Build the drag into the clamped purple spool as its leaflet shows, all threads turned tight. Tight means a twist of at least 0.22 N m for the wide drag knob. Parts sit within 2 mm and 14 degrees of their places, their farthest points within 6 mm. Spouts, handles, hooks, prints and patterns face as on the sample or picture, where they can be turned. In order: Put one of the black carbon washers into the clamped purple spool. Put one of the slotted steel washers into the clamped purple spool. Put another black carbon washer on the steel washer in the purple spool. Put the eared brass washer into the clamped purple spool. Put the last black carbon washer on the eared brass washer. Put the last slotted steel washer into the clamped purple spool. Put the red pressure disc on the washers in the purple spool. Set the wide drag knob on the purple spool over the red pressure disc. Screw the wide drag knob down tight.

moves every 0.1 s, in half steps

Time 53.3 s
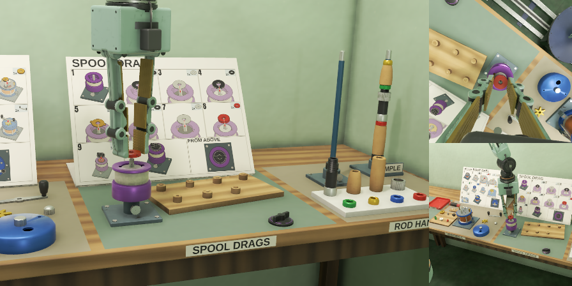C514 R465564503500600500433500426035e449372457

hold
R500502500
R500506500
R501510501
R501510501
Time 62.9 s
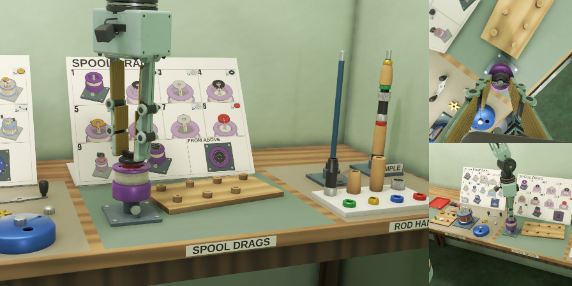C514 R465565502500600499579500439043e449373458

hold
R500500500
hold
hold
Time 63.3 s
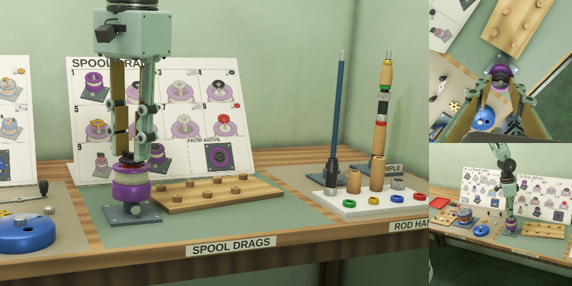C514 R466565502500600500579500439043e449373458

hold
hold
hold
R499500501500532500500
R499500501500568500500
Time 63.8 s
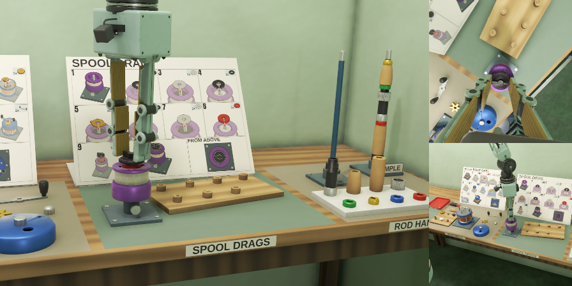C514 R465565502500600500573500432043e449373458

R499500501500580500500
R500500500500580500500
R500500500500580500500
R499500501500580500500
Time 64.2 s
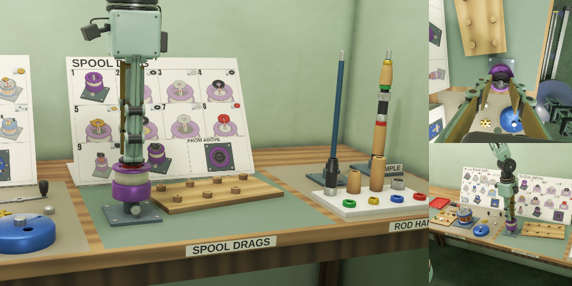C514 R465565502500600500521500402043e449373458

R499500501500580500500
R500500500500582500500
R500500500500582500500
R499500499500574500512
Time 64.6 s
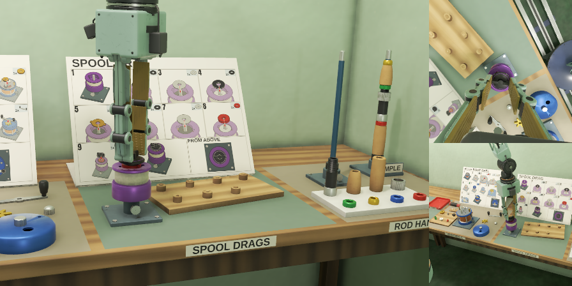C514 R465565503500600500460500408043e449373458

R499500499500546500500
hold
hold
hold
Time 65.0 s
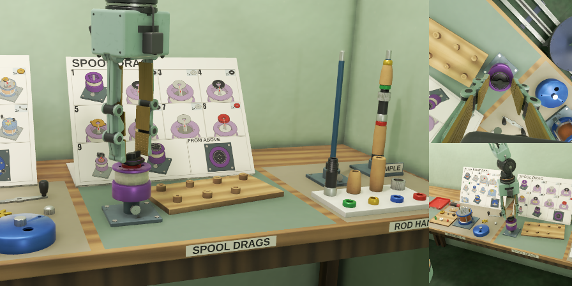C514 R465565502500600500442500418055e449373458

hold
R500500500500466500500
R500500500500432500500
R500500500500418500500
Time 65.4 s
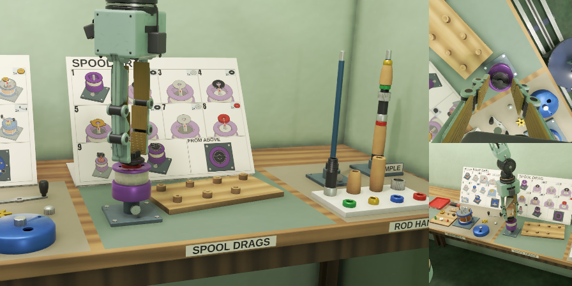C514 R465565502500600500472500404055e449373458

R500498500500418500500
R500498500500420500500
R500498500500420500500
R501500501500420500500
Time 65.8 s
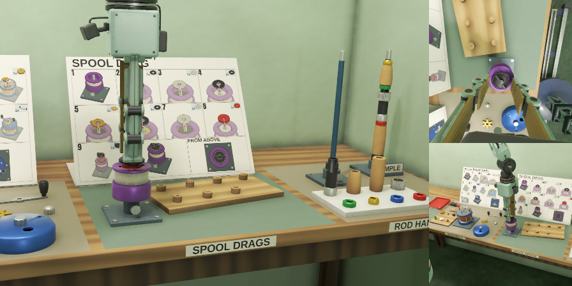C514 R465565502500600500532500405055e449372458

R510500501500438500500
R528500501500470500500
R546500493
R557500481
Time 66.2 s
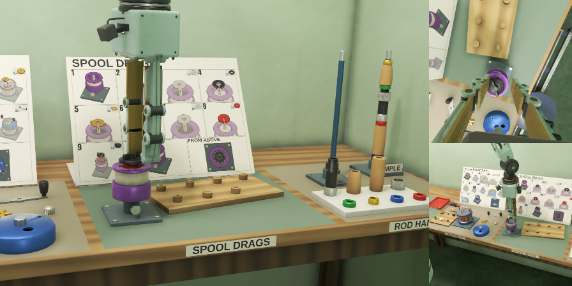C514 R472565502500600500552500414055e453373457

R547500469
R523500459
R496500453
R474500455
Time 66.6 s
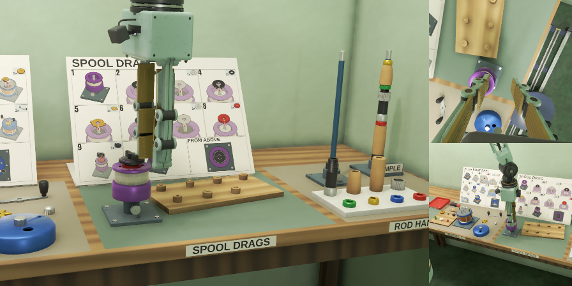C514 R476565493500600501551501414056e458371453

R458500463
R448500474
R446500492
R452500511
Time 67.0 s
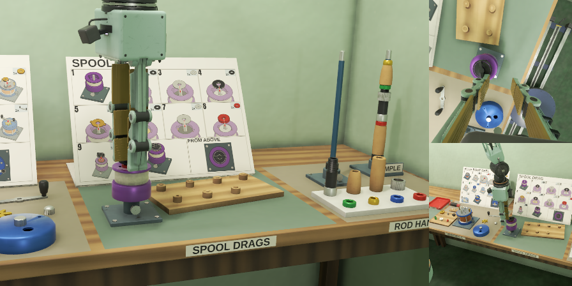C514 R467565489501600501551500414055e452369453

R467500524
R485500538
R505502545
R525500547
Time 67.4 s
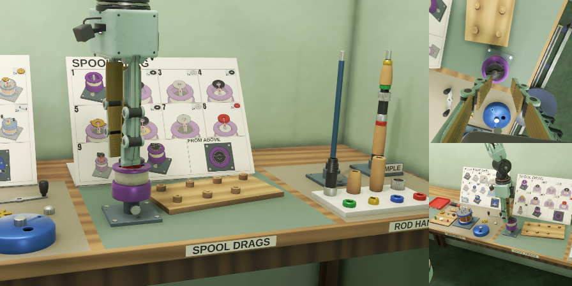C514 R463565497500600499551499414054e448370456

R542500537
R554500527
R551502509
R546500490
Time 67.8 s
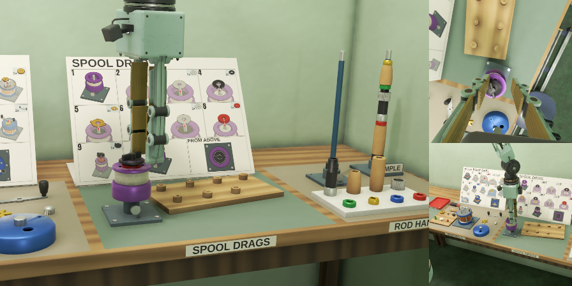C514 R474565501499600499551500414056e454373457

R533500473
R516500461
R495500455
R475500453
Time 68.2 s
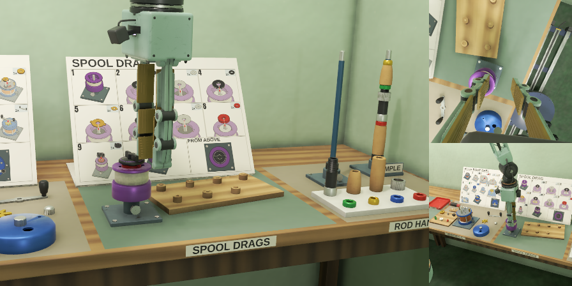C514 R476565493500600501551501414056e458372453

R458500463
R446500473
R446500492
R454500510
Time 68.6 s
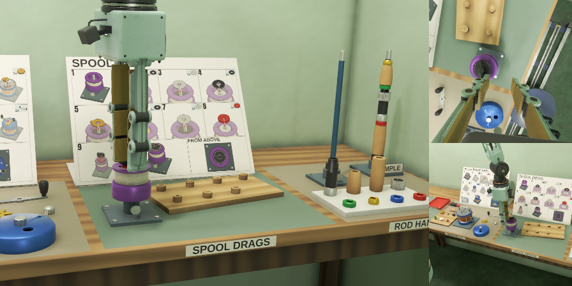C514 R465565489501600501551500414055e452369453

R467500524
R484500539
R505500545
R525500547
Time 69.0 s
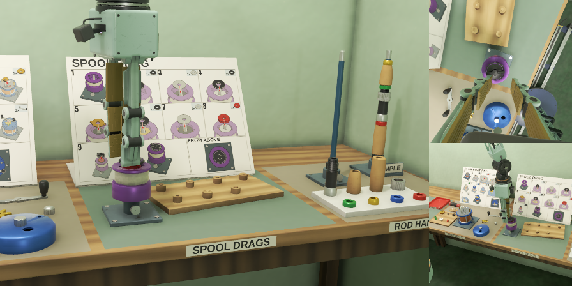C514 R463565497500600499551499414054e448371456

R542500537
R554502527
R553502507
R545500489
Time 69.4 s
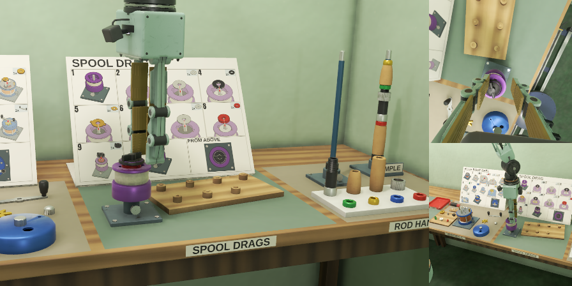C514 R474566501499600499551500414056e455374457

R531500474
R516500461
R496500453
R475500453
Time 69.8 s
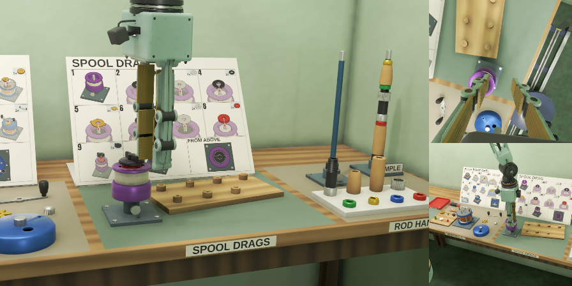C514 R476566493500600501551501414056e458372453

R458500463
R448500474
R447500490
R454500510
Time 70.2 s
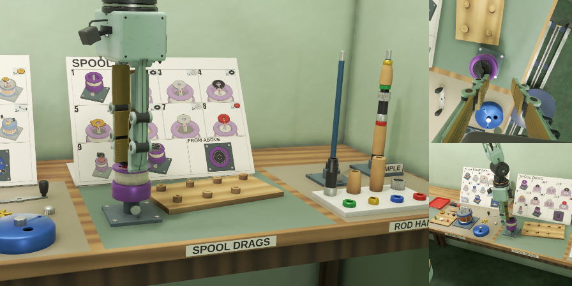C514 R466566489501600501551500414055e452369453

R466500526
R484500539
R505500545
R525500544
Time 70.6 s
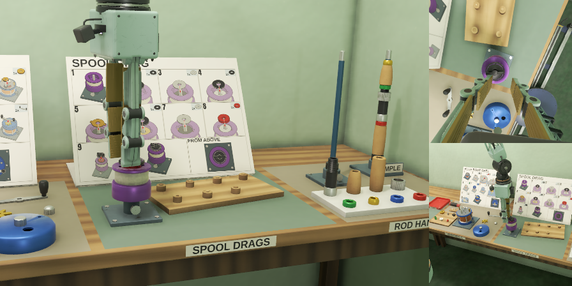C514 R463566497500600499551499414054e448371456

R540500536
R554500527
R553500510
R546500490
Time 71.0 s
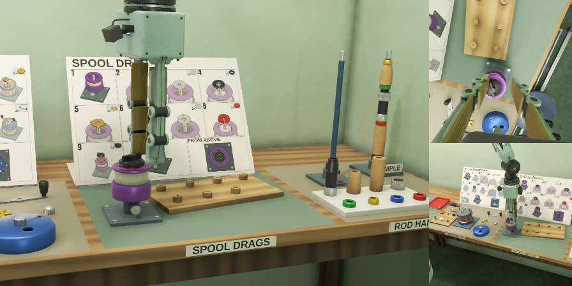C514 R474566501499600499551500414056e455374457

R533502473
R516500461
R495500455
R474500455
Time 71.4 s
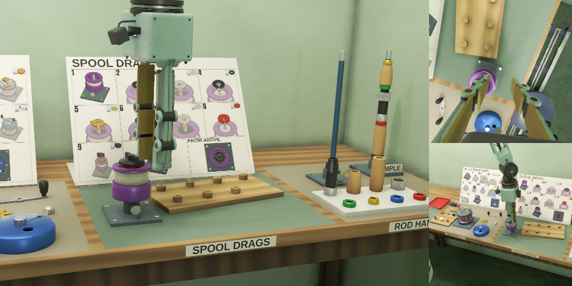C514 R476566493500600501551501414056e458372453

R458500463
R448500472
R447500490
R454500510
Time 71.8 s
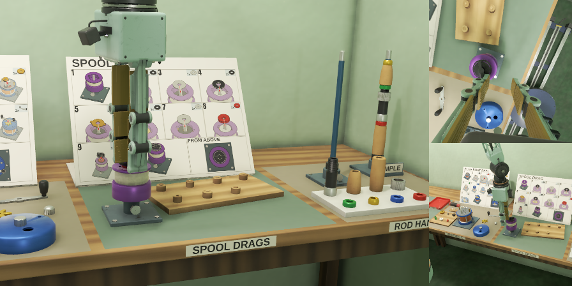C514 R465566489501600501551500414055e452369453

R466500526
R484500539
R505502545
R526502545
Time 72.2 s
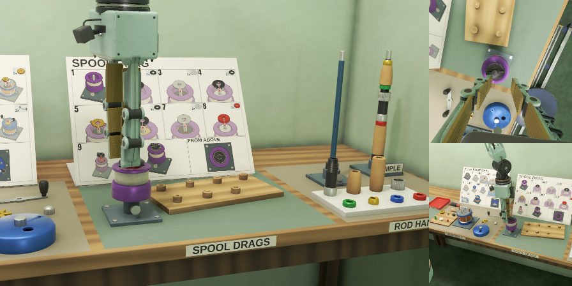C514 R463566497500600499551499414054e448371457

R528502538
R514502532
R498506517
R493512507
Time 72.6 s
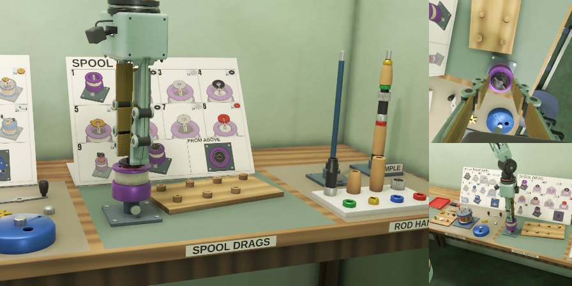C514 R466567503500600499551499414055e450374459

R497514500
R499508499
hold
R500500500
hold
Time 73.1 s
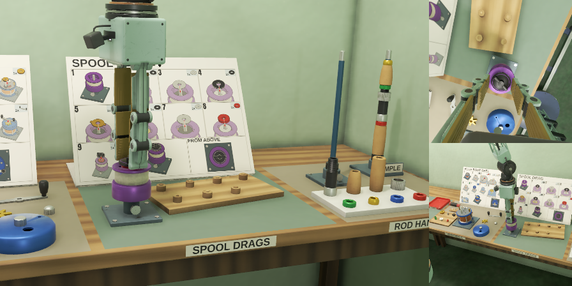C514 R465568502500600500551500414055e450375460

R500500500500500500479
hold
hold
hold
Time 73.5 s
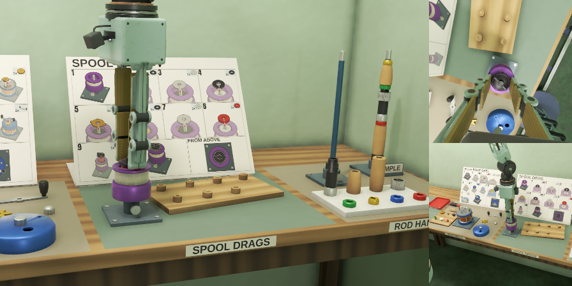C514 R465568502500600500551500414047e450375460

hold
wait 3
R501500501500532500500
R501500501500562500500
R501500501500574500500
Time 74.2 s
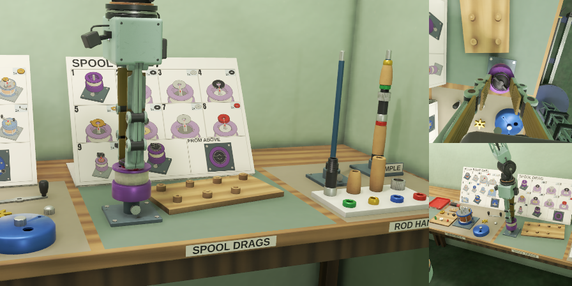C514 R465568502500600500531500405047e450375460

R500500500500570500500
R500500500500552500500
R500500500500534500500
R500500500500526500500
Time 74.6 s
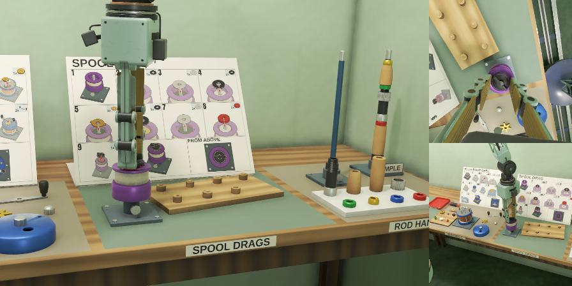C514 R465568503500600500490500400047e450375460

R500500500500524500500
R501500499500524500500
R501500499500524500500
R501500499500520500500
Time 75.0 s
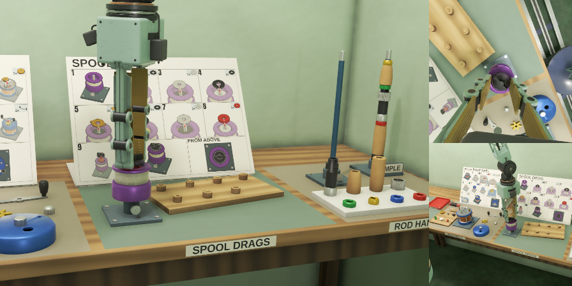C514 R465568503500600500472500404047e450375460

R501500499500514500500
R501500499500510500500
R501500499500510500500
R500500497500510497500
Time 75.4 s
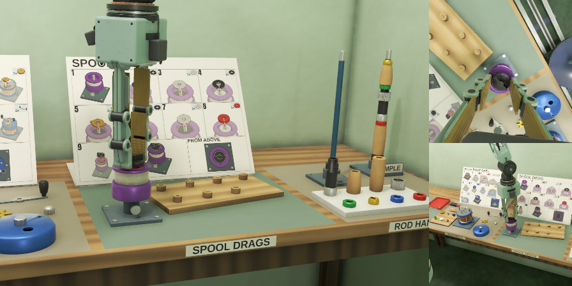C514 R465568503499600500463500407047e450375460

R500500497500512497500
R500500497500518500500
R500500497502526504500
R501500499501532501500
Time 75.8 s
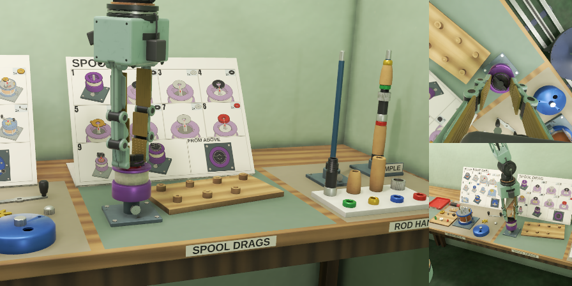C514 R465568503498600501450500413047e451375459

R501500499497534495500
R499500499497534497500
R500500500500500500500
hold
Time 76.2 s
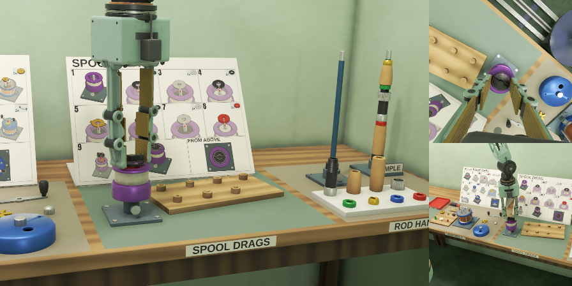C514 R465568503500600500438500421047e450375460

hold
hold
hold
R500500500500498500518
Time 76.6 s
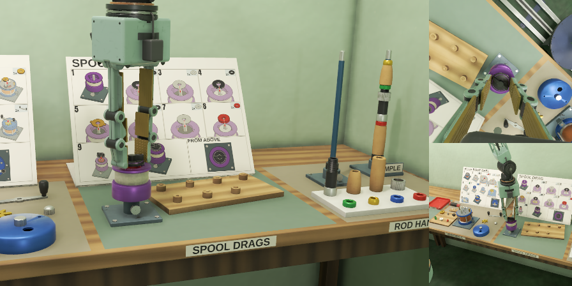C514 R465568503500600500440500420046e450375460

hold
R500498500
R500492500
R500482500
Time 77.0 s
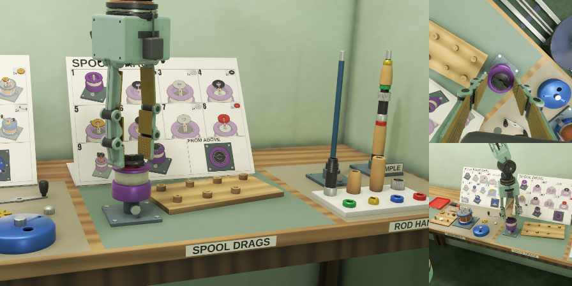C514 R465567503500600500440500420065e450374459

R500462500
R500446500
R500436500
R500436500
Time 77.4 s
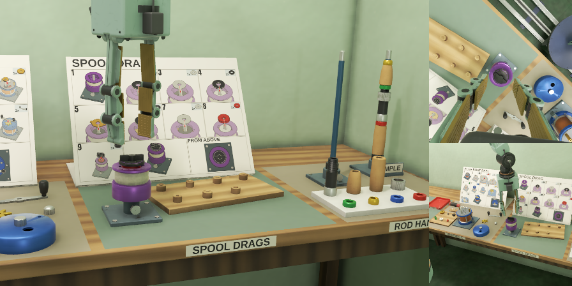C514 R465555503500600501441501420065e447367453

R500442500
R500454500
R500472500
R500484500
